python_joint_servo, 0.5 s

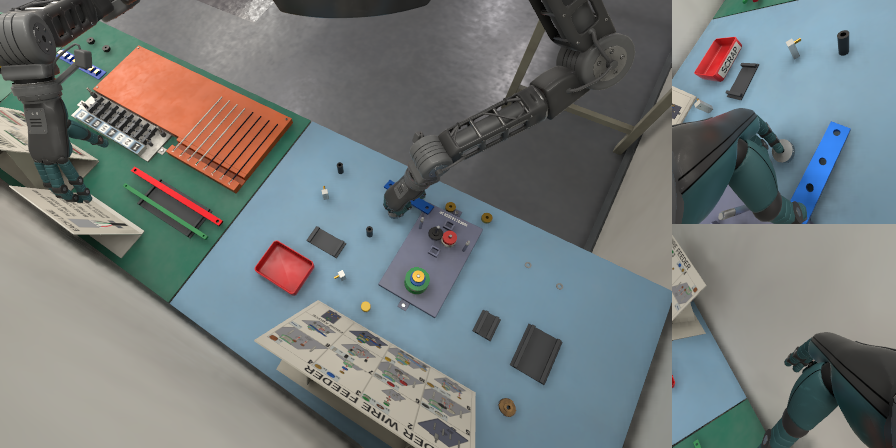R joints -30 59 47 129 66 -80 14, 405 -466 411, 0 0 -100, 100 0 0, 96, tips 15 -12 123, 21 106 124, 4 106 125, -13 107 122. L joints 20 47 -73 113 34 -57 -1, 280 132 38, -12 31 -94, -36 87 34, 46, tips 15 -4 123, 15 -88 124, 6 -43 74, -10 -40 66. Torso joints 525. Base. Camera 751 64 974, -40 -12 -91, -6 99 -10
right.servo_j([-0.530, 1.032, 0.822, 2.243, 1.158, -1.391, 0.247])
right.gripper.move(0.096)
right.move_thumb(0.015, -0.012, 0.123)
right.move_index(0.021, 0.106, 0.124)
right.move_middle(0.004, 0.106, 0.125)
right.move_ring(-0.013, 0.107, 0.122)
left.servo_j([0.358, 0.820, -1.278, 1.970, 0.585, -1.003, -0.018])
left.gripper.move(0.046)
left.move_thumb(0.015, -0.004, 0.123)
left.move_index(0.015, -0.088, 0.124)
left.move_middle(0.006, -0.043, 0.074)
left.move_ring(-0.010, -0.040, 0.066)
torso.move(0.525)
base.move(0.000, 0.000, 0.000)

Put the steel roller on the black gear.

right.servo_j([-0.530, 1.033, 0.823, 2.243, 1.159, -1.391, 0.246])
left.servo_j([0.371, 0.829, -1.267, 2.013, 0.598, -1.048, -0.007])
left.gripper.move(0.050)
left.move_thumb(0.016, -0.005, 0.123)
left.move_index(0.015, -0.093, 0.123)
left.move_middle(0.006, -0.043, 0.073)
left.move_ring(-0.010, -0.040, 0.065)
